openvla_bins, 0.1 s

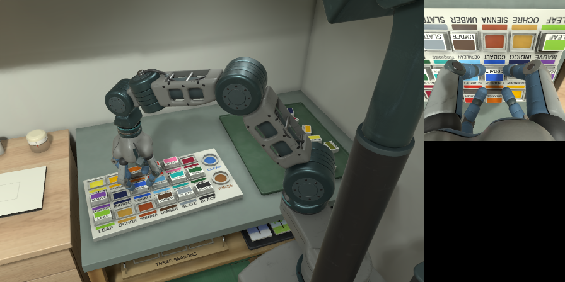R -207 102 1015, 0 79 62, -92 -24 31, 51, tips 0 -35 158, 34 0 157, 0 34 157, -34 0 157. Base. Camera 774, 0 -79 -62

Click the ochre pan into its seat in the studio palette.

128 127 127 128 128 128 86 128 128 128 128 128 128 128 128 128 128 128 128 128 128 128
